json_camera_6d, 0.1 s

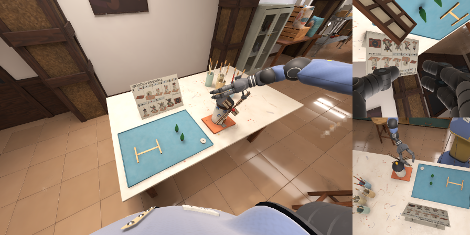R 236 -148 715, -79 20 58, -47 41 -78, 38, tips 0 -32 175, 15 28 177, -15 28 177. Base. Head -3 47. Camera 777, -1 -68 -73
{"arm": {"position": [0.236, -0.148, 0.715], "rotation": [0.391, 0.890, 0.234, -0.467, 0.411, -0.783], "gripper": 0.038, "thumb": [0.000, -0.032, 0.175], "index": [0.015, 0.028, 0.177], "middle": [-0.015, 0.028, 0.177]}, "base": [0.000, 0.000, 0.000], "head": [-0.048, 0.821]}

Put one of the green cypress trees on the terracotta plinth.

{"arm": {"position": [0.202, -0.121, 0.717], "rotation": [0.430, 0.893, 0.133, -0.549, 0.376, -0.746], "gripper": 0.044, "thumb": [0.000, -0.035, 0.177], "index": [0.015, 0.032, 0.178], "middle": [-0.015, 0.033, 0.178]}, "base": [0.000, 0.000, 0.001], "head": [-0.045, 0.821]}
